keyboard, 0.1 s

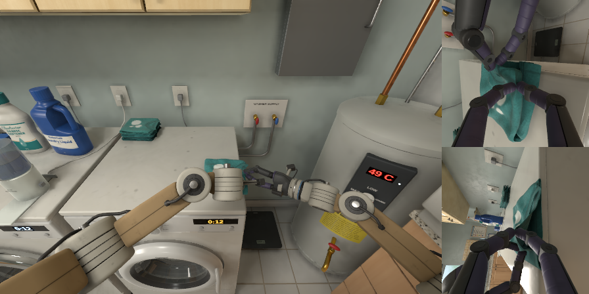R 96 441 450, -80 18 58, 25 97 5, 0, tips 0 -8 148, 0 7 148. L 54 460 423, 17 72 67, 10 67 -74, 0, tips 0 10 144, 0 -6 144. Base. Head -3 36. Camera 493, 0 58 81, 100 0 0

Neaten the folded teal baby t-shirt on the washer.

R> d1 f1 thumb 0 -8 5 index 0 12 8 L> r2
